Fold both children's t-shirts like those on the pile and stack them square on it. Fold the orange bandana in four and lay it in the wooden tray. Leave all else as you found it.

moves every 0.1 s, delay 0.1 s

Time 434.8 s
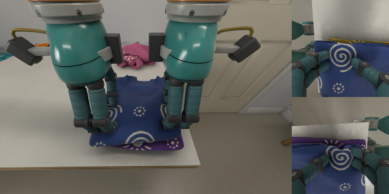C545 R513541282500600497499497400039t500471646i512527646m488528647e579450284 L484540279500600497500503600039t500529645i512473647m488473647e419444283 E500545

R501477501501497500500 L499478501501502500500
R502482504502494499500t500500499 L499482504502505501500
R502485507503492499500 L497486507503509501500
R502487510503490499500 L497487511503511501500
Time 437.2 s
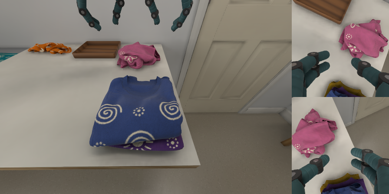C545 R517516346503592539594510467039t500471645i512527646m488528647e575442283 L472516347496592539594490532039t500529645i512472647m488473647e417438281 E500545

R500499521505489496500 L498498520505511504500
R500500520504490497500 L497499519504510504500
R500500519504491497500 L498500518503510504500
R500500518504491496500 L499500517503509504500
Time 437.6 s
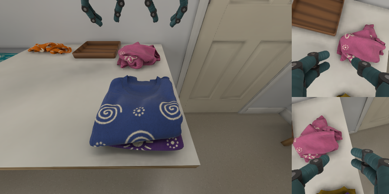C545 R517515356502589545599506484039t500471645i512527646m488528647e572444284 L471515356498589545599495516039t500529645i512472647m488473647e418440282 E500545

R500500517504491496500 L498499516504508503500
R499500516503492497500 L498500515504508503500
R499499514503493498500 L498500514503508503500
R500499508502495499500 L500500508
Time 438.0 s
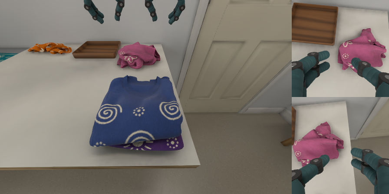C545 R517515363501587549600501497039t500471645i512527646m488528647e570446285 L471515363500587550600499502039t500529645i512472647m488473647e420443283 E500545

R501500503
L500500500
hold
hold
hold
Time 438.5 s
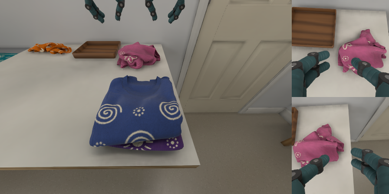C545 R517515365500586550600500500039t500471645i512527646m488528647e570447285 L471515365500586550600500500039t500529645i512472647m488473647e420444284 E500545

R500501500 L500501500
R500502500 L500502499
hold
hold
hold
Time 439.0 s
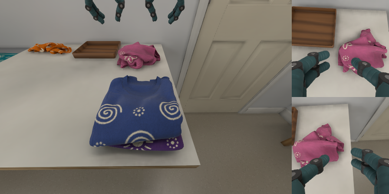C545 R517516365500586550600500500039t500471645i512527646m488528647e570447285 L471516365500586550600500500039t500529645i512472647m488473647e420444284 E500545

B502501500
B512504501
R499501500 B526508502
B536511502
B536511502
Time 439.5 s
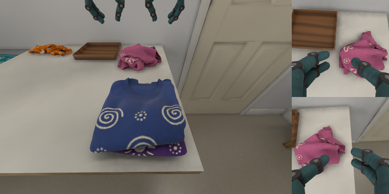C545 R517515365500586551600501500039t500471645i512527646m488528647e570448287 L471515365500586551600500500039t500529645i512472647m488473647e420444285 E500545

R500501502 B525508502
L501496497 B510503501
hold
hold
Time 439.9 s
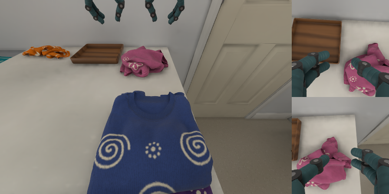C545 R517516365500586550600500500039t500471645i512527646m488528647e570447284 L471516365500587550600499500039t500529645i512472647m488473647e421443283 E500545

hold
hold
hold
hold
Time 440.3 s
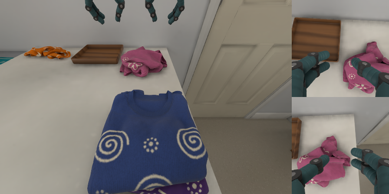C545 R517516365500586550600500500039t500471645i512527646m488528647e570447285 L471516365500587550600500500039t500529645i512472647m488473647e420444283 E500545

hold
hold
hold
R501497500500503502500 L501498499500499499500
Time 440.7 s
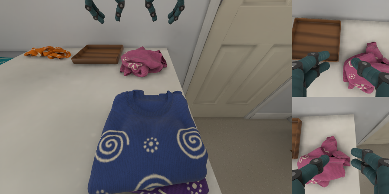C545 R517516365500586550600500500039t500471645i512527646m488528647e570447285 L471516365500586550600500500039t500529645i512472647m488473647e420444284 E500545

R502497499499506504500 L502495496499497499500
R503500499498508505500 L503496495499496499500
R504504499497508506500 L504501496498496499500
R503504499497508506500 L503502496498496498500
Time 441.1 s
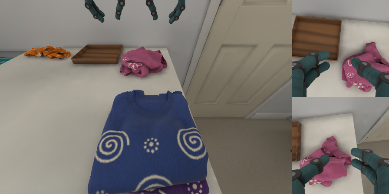C545 R518515364499587549599506491039t500471645i512527646m488528647e571448285 L471515363499587549600498505039t500529645i512472647m488473647e421443284 E500545

R504503500497509506500i500501500 L503501496498496498500
R504503499497510507500 L503501495498496498500
R504504498496510507500 L504502494497495498500
R504505499496510507500 L504502494497495498500
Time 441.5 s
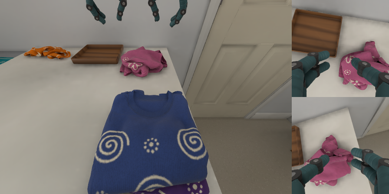C545 R520517364497589545597514478039t500471645i512528646m488528647e572449285 L473515361499588547599496510039t500529645i512472647m488473647e421443284 E500545

R504506499496511508500 L504502495497495498500
R505506498496512509500 L505502494497494498500
R506506498496513509500t500499500m500501499 L505502493497494498500
R506506498495514509500 L505502493497493498500
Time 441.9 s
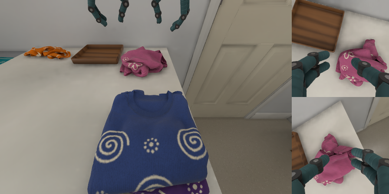C545 R522520363493591540587525459040t500471645i512528646m488528647e576452285 L475516358498591542598493520039t500529645i512472647m488473647e423443284 E500545

R505506499495514510500 L505503492496493497500
R505506499495514510500 L505502492496493497500
R506507498495515510500i500501500 L505503493496493497500
R506506498495515510500 L506502493496493497500
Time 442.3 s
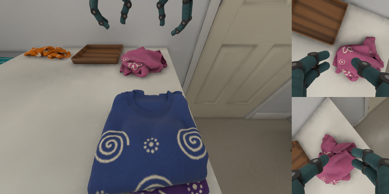C545 R524522362488592536574533441041t500470645i512528646m488528646e578454285 L477517355497593537595491529039t500529645i512472647m488473647e425443285 E500545

R506507498495514510500 L506503492497493498500
R506507498495514510500 L505502492497493498500
R506507498495514510500 L505502493496494497500
R506506498495514510500 L505502494496494497500
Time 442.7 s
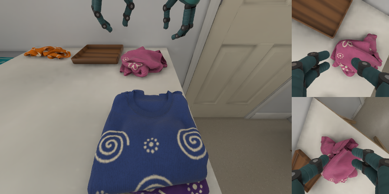C545 R526525361481593533553538424041t500470645i512529646m488528646e582457284 L479518351497595531591490540039t500529645i512472647m488473647e426444285 E500545

R505506498495513509500t500499500i500501500m500501500 L504503493497494497500
R505506498496512509500 L504502493497494498500
R505506498496512508500 L504502494497494498500
R505505498496511508500 L505502494497495498500
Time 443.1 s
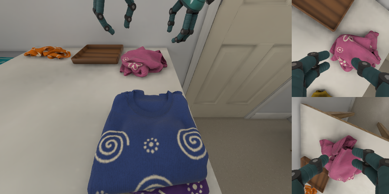C545 R528528360474591531531538413042t500470645i512529646m488529646e586460283 L481519348498597526587489549039t500529645i512472647m488473647e427444285 E500545

R504505499496510507500 L504502494497495498500
R504505499497510507500 L503502495498495498500
R504505498497509506500 L503502496498496498500
R503504498497508506500 L503501496498496498500
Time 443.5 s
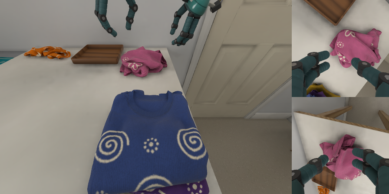C545 R530530360469590531512536407043t500469645i512529646m488529646e590462281 L483520346499598522582488556039t500529645i512472647m488473647e428445285 E500545

R503503499497508506500 L503501496498496499500
R503504499497508505500 L503501496498497499500
R503503499498506504500 L503501496498497499500
R502501500499504503500 L501501498499498499500
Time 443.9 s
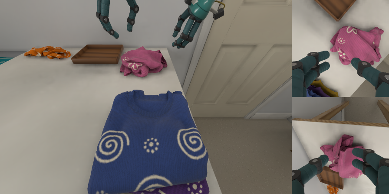C545 R532532359465588531497532405043t500469645i512529646m488529646e592464280 L484521344500598519578488561039t500529645i512472647m488473647e428445286 E500545

hold
hold
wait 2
R500501499
L500501499
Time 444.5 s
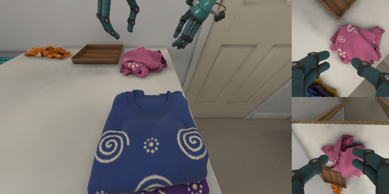C545 R532532359463588531493531405043t500469645i512529646m488529646e593464280 L484521343500598518577488562039t500529645i512472647m488473647e428446286 E500545

R500501499
R500501500
hold
hold
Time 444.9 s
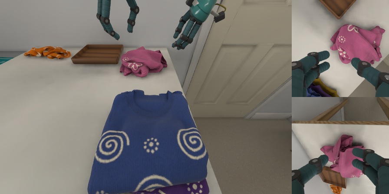C545 R532533359464588531493531405043t500469645i512529646m488529646e593464280 L484521343500598518577488562039t500529645i512472647m488473647e428446286 E500545

R500500501 L504500500501497499500
R501500501 L507500500502494498500
R502500502 L509501500502493498500
R502500502500499501500 L510501500503492497500
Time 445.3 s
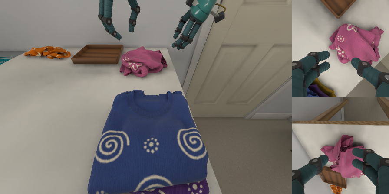C545 R532533359463588531493531405043t500469645i512529646m488529646e593465280 L486521343501598519574486566039t500529645i512472647m488473647e429446286 E500545

R501501502 L511502500503491497500
R502501503 L512503500503491497500
R502500503500500501500 L513504500503490497500
R502500503 L513505500504489497500
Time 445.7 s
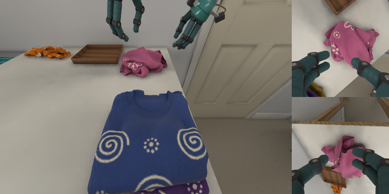C545 R533533360462587531493531405043t500469645i512529646m488529646e593466280 L491522343502597524563480575039t500529645i512472647m488473647e432446286 E500545

R502500503 L515507500504489496500
R502500503500500501500 L515508501504488496500t500499500i500501500m500501500e512500501
R502501504 L516510501504487495500e515501501
R502501504500500501500 L517511501505487495500e515503501
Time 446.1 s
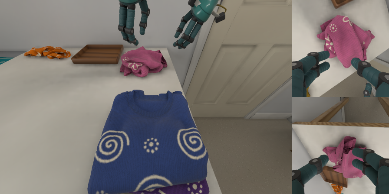C545 R534533361461587531493530405043t500469645i512529646m488529646e593467280 L498526343503595530546472584039t500528645i512473647m488473647e437446287 E500545

R502500504 L517512501505486496500e516506502
R503501503500500501500 L517514501505486496500e517508502
R503500504 L517515501504487496500e518509501
R503499504500500501500 L517514502504488496500m500499500
